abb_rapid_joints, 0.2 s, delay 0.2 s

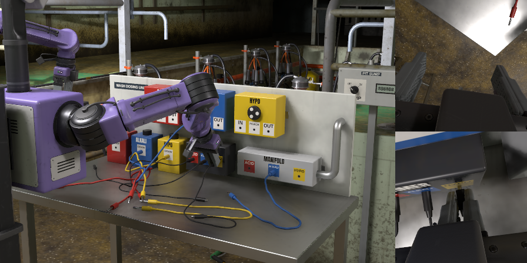R joints 119 47 44 97 -93 -47 71, 644 -280 82, 57 0 -82, 0 -100 0, 11. L joints 166 24 24 105 -4 -96 -6, 442 230 282, -6 13 -99, -91 -42 0, 94. Torso joints 670. Base. Camera -1001 -1210 610, 83 51 -22, 52 -86 0
T_ROB_R: MoveAbsJ [118.8,47.3,43.5,97.0,-92.7,-47.1,70.9], vmax, fine, tool0;
T_ROB_R: g_MoveTo 11.4;
T_ROB_L: MoveAbsJ [165.9,23.6,24.2,104.9,-4.1,-95.6,-5.8], vmax, fine, tool0;
T_ROB_L: g_MoveTo 94.0;
Set_torso [669.6];
Set_base [0.0,0.0,0.0];

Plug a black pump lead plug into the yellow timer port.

T_ROB_R: MoveAbsJ [117.7,45.9,44.1,94.4,-91.0,-46.6,69.2], vmax, fine, tool0;
T_ROB_R: g_MoveTo 0.3;
T_ROB_L: MoveAbsJ [165.7,23.5,24.2,104.7,-4.1,-95.7,-5.9], vmax, fine, tool0;
